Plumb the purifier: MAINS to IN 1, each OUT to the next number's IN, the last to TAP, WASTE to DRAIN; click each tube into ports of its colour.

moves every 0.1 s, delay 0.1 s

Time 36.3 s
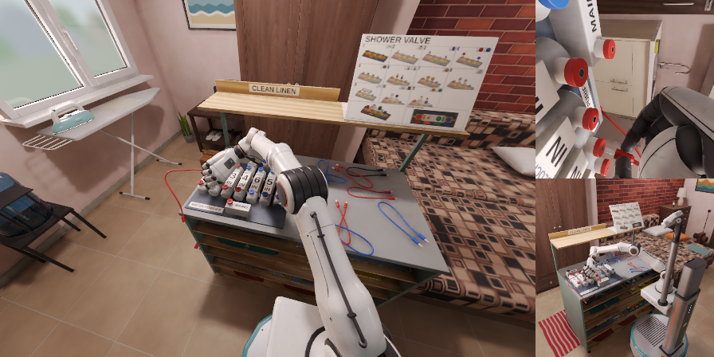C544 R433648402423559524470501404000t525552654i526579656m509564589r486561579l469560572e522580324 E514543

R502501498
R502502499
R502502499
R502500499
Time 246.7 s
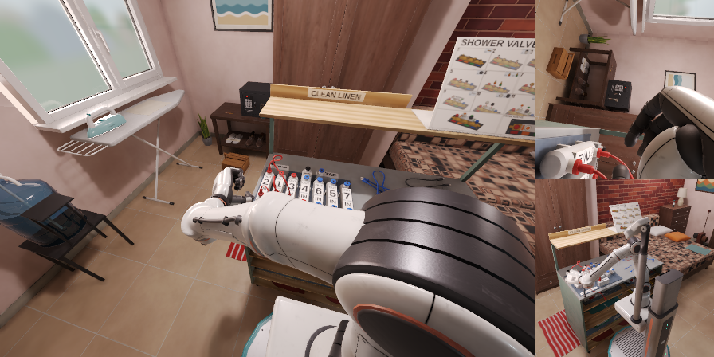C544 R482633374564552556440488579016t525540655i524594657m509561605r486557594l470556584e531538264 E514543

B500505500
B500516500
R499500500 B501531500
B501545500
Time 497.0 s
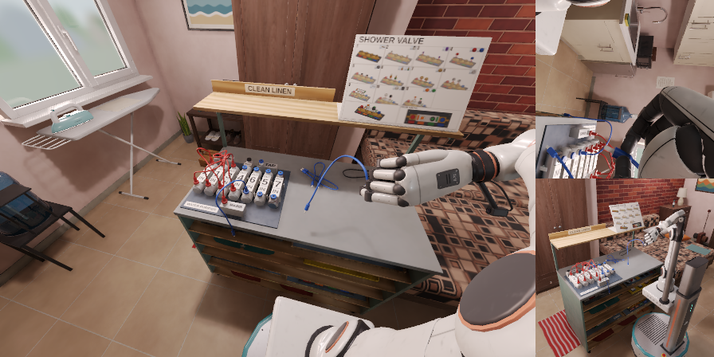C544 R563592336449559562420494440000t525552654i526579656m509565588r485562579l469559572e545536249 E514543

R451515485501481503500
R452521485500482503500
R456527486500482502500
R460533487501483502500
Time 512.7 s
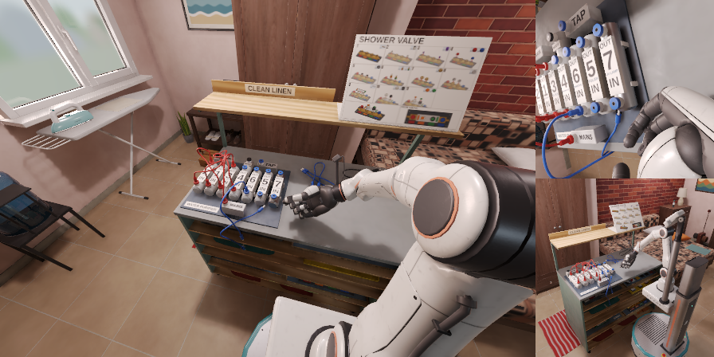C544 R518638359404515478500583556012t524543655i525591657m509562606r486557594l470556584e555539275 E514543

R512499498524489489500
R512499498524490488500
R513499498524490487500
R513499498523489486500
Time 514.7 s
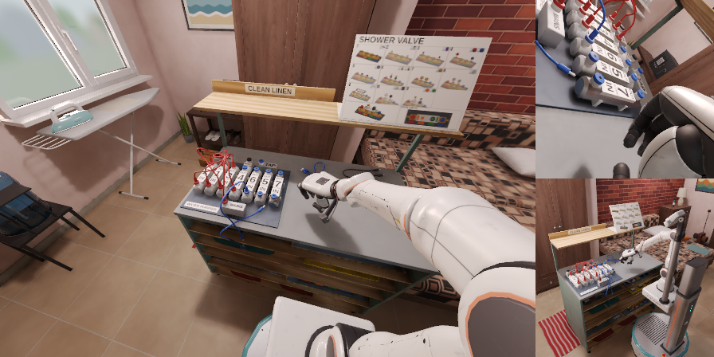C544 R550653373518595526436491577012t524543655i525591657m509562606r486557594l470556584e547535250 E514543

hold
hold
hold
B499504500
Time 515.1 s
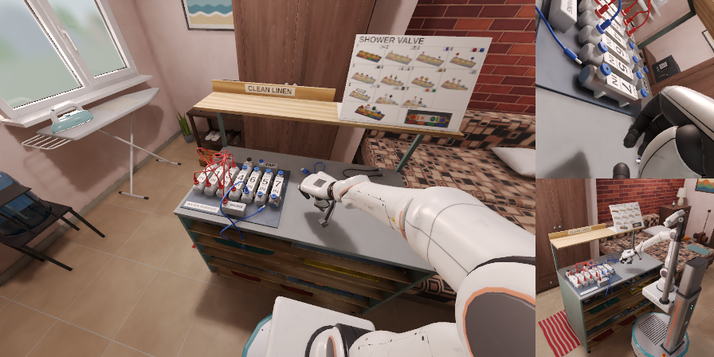C544 R551654374521594528435492575012t524543655i525591657m509562606r486557594l470556584e547535250 E514543

B496513500
B491525500
B487538500
B484548499
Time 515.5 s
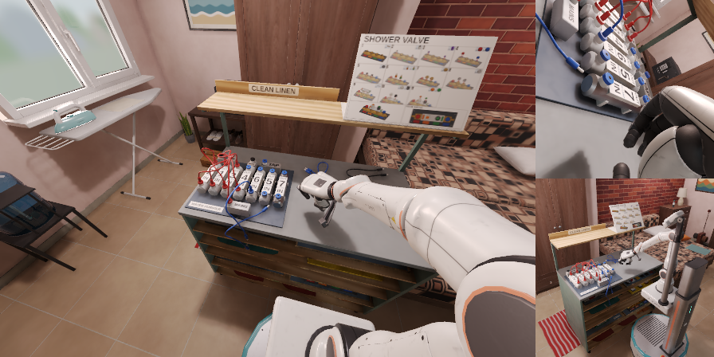C544 R550654374520594528435491575012t524543655i525591657m509562606r486557594l470556584e549536250 E513543

B482555499
B481559500
B480560500
B481557499
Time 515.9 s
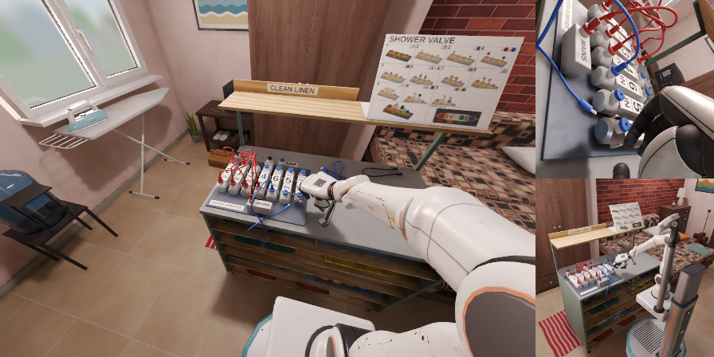C544 R551653374521594528435492575012t524543655i525591657m509562606r486557594l470556584e551535251 E514543

B483552499
B485545500
B488535500
B493522500
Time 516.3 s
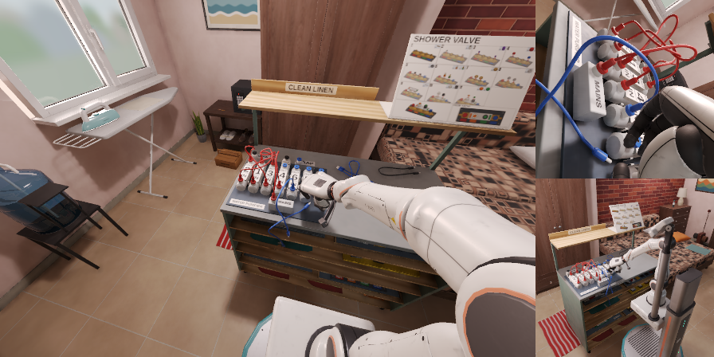C544 R551653374521593528435492575012t524543655i525591657m509562606r486557594l470556584e548535250 E514543

B497510500
hold
hold
hold
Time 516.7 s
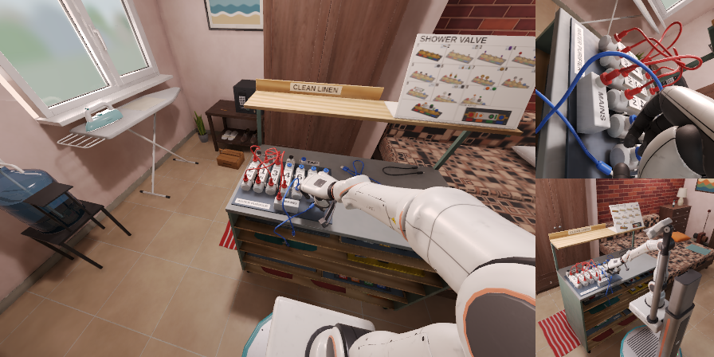C544 R551653374521594528435492575012t524543655i525591657m509562606r486557594l470556584e547535250 E514543

hold
hold
hold
R500508501500499500500t500502500i500498500
R499516503500498500500t500501499i500499499m500500499
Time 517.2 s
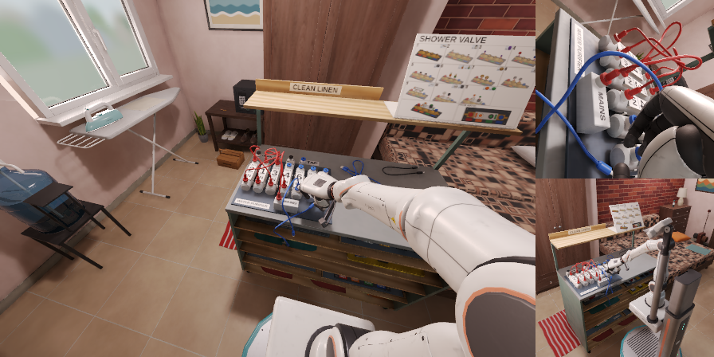C544 R551654374521594529435492575012t524543655i525591657m509562605r486557594l470556584e547535250 E514543

R498520504500498500500t500505498i500496498m500500497r499501497l500500498
R498518504500498500500t500500499i500499500m499500500r499500500l500500501
R498518504500497500500t500503499i500496499m500500499r500500498l500500499
R499517504t500499501i500501501m500500502r500500502l501500501
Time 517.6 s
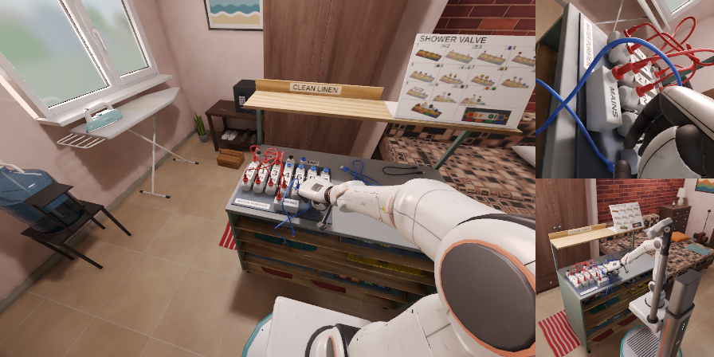C544 R550662376520594528432492573008t524546653i525589656m509562604r486557593l470556584e549536258 E514543

R500511502501499500500t500502500i500498499m500499500r500501500l501500500
Rt500499501i500502501m500500502r500500501l500500501
hold
hold
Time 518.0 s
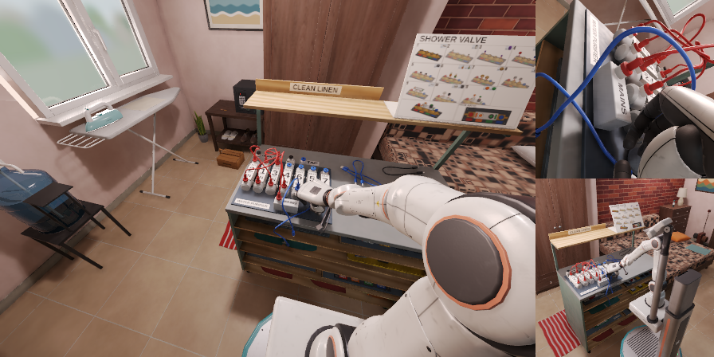C544 R549666377520594529431492572007t524546654i525588656m509562605r486557593l470556584e550536263 E514543

Rl501500500
R500501500
R500504501
R499505501
R499505501
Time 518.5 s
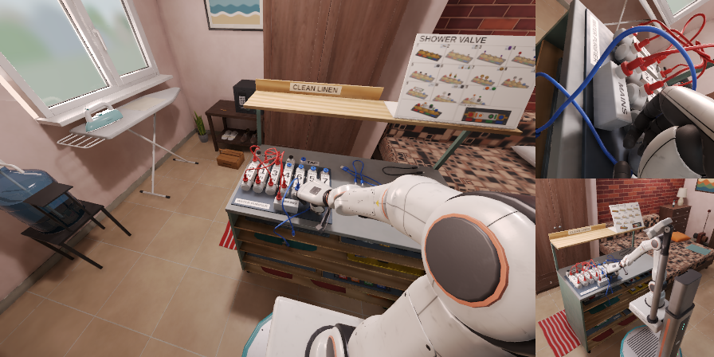C544 R549667377520594529431492572009t524545654i525589657m509562606r486557594l470556584e550537265 E514543

R500505501
R500505501
R500504500
R500504500
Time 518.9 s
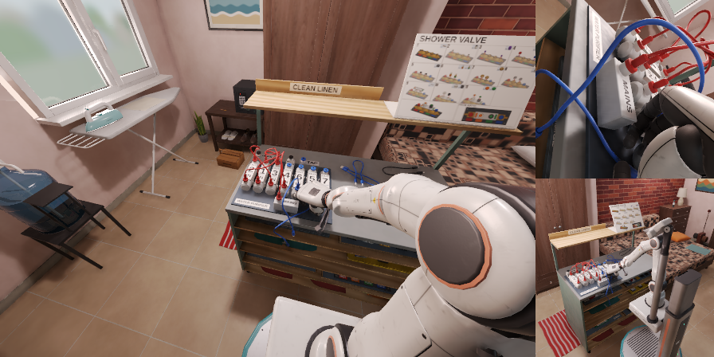C544 R549670378520594529431492572009t524545654i525589657m509562606r486557594l470556584e550537267 E514543

R500504499
R500504499
R500504499
R500504500
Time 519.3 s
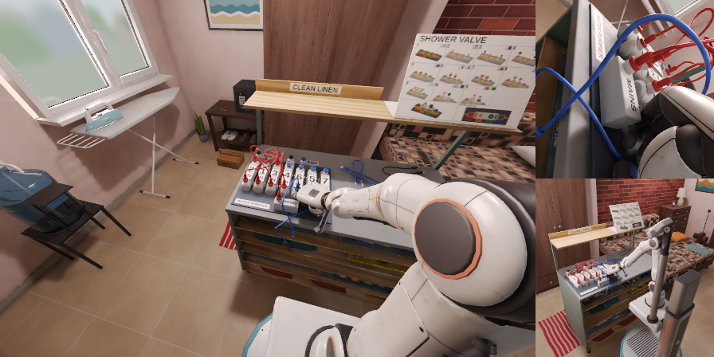C544 R549672378519594529431492572009t524545654i525589657m509562606r486557594l470556584e551537269 E514543

R500499499
hold
R501499500t501499501
hold
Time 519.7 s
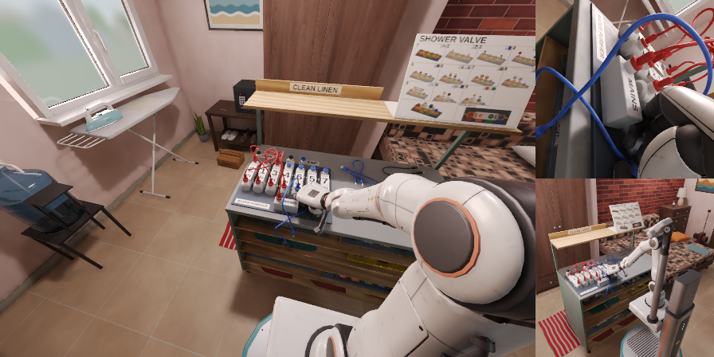C544 R549672378520594529431492572009t524545654i525589657m509562606r486557594l470556584e551537268 E514543

hold
hold
hold
Rt500499501
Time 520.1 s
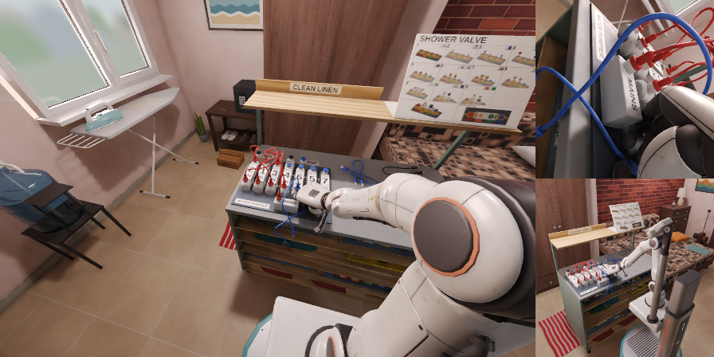C544 R549672378519594529431492572009t525545654i525589657m509562606r486557594l470556584e551537269 E514543

hold
hold
hold
R499501499497500498500
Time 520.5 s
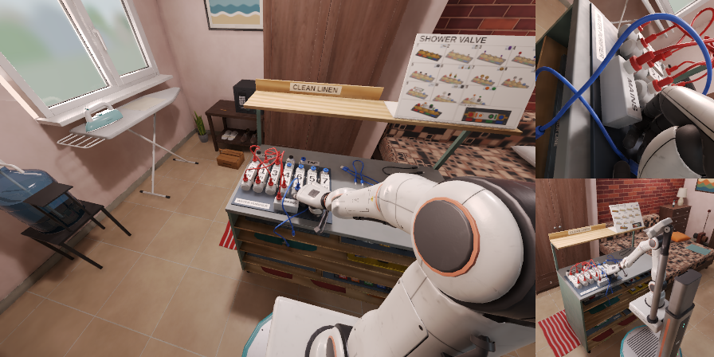C544 R549672378519594529431492572009t525545654i525589657m509562606r486557594l470556584e551537269 E514543

R499501500495500496500
hold
Rt500499501
hold
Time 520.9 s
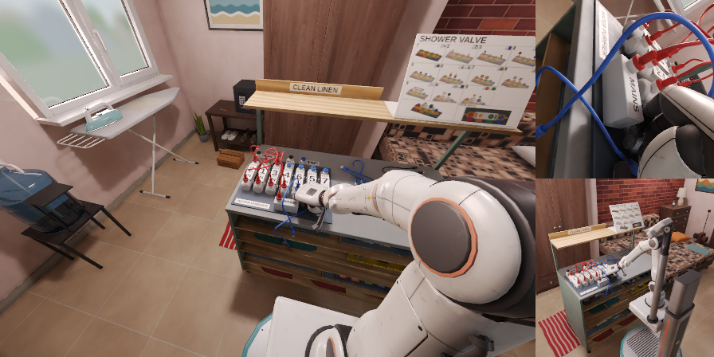C544 R549672378523594525431498572009t524545655i525589657m509562606r486557594l470556584e550537269 E514543

Ri499499500
Rt500501500
Rt500504500i500495500
hold
R501501499t501504500i501495500
Rt501503500i501495500
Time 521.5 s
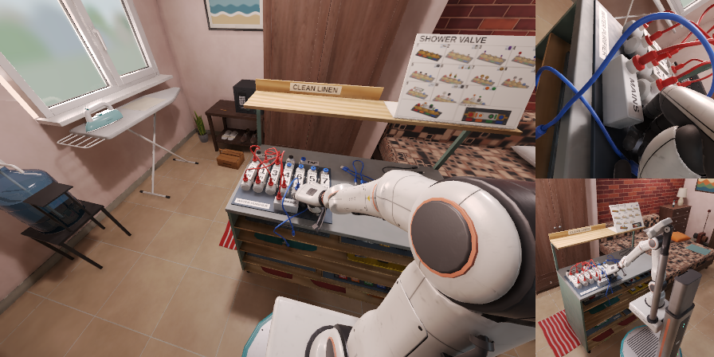C544 R549672378523594525431497572004t524549655i525586657m509562606r486557594l470556584e550537269 E514543

Rt500502500i500495500
Rt500502500i501495500
Rt500503500i501495500
Rt500504500i501494500
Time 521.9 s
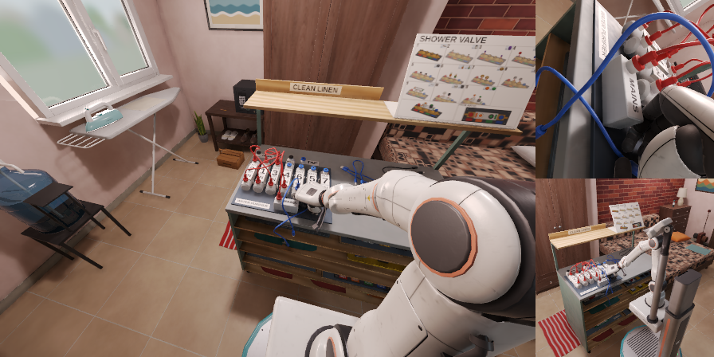C544 R549672378523594525431497572000t524551655i525583657m509562606r486557594l470556584e550537269 E514543

Rt500504500
Rt500504500i500494500
Rt500504500
Rt500504500i501494500
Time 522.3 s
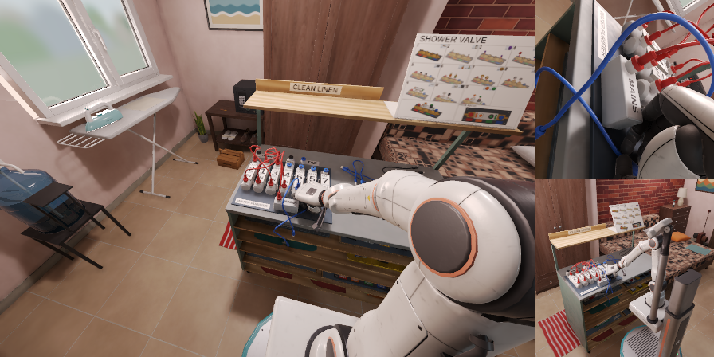C544 R548672378523594525431497572000t524555655i526579657m509562606r486557594l470556584e550537269 E514543

Rt500505499i501494499
Rt500505499
Rt500502498i500497498
Rt501505497i501493497m500500497r500500498l500500498
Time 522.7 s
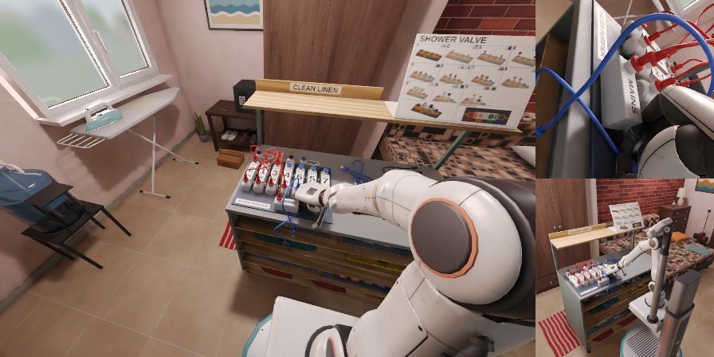C544 R548671378523594525431497572000t524558656i526578658m509562606r486557593l470556584e550537269 E514543

Rt501508495i502490495m500499495r500500496l500500496
Rt501510495i502489495r500500496l501500496
Ri502489494m500500495r500500496l501501496
Rm500500495r500500496l501501496
